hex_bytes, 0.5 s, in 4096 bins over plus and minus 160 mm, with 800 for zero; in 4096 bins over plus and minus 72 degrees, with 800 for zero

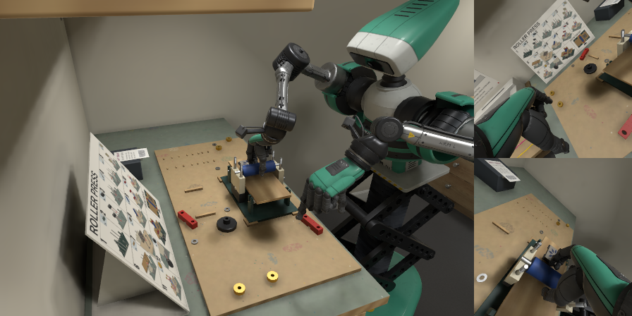R 67 501 872, 2 100 1, -35 0 94, 44, tips 15 17 125, 23 76 125, 6 76 125, -10 40 63, -21 39 58. L 188 444 578, 0 100 0, 98 0 22, 59, tips 15 4 124, 15 -96 127, 6 -44 75, -10 -40 66, -21 -39 60. Base. Camera 1415, 0 47 88, 100 -1 0

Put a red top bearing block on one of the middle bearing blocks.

7F29AA4B87F98016DC8A88008008008008008008008008008007FF822800800800B9796DB1E7F6801C766D87F97FA804800800800800800800800800800800800800800800800
